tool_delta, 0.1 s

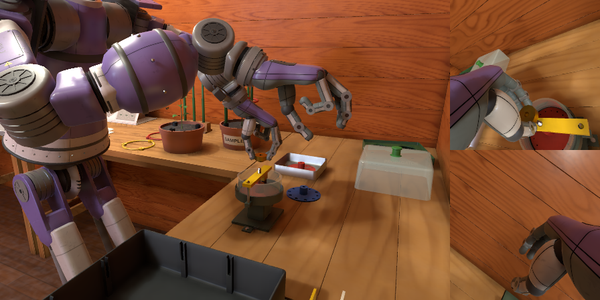R 159 131 545, 45 89 -13, 85 -46 -26, 40, tips 15 20 124, 24 74 125, 6 74 125, -10 40 66. L 85 262 797, 0 100 1, -100 0 -6, 23, tips 16 -28 124, 24 -67 125, 6 -65 125, -10 -43 56. Base. Camera 434, 0 30 95, 100 1 0

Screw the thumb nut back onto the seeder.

R502500500500500500501t500500500r500500500 L502501506500500500485t502480494i499510497m500509497r500500500 B500500500
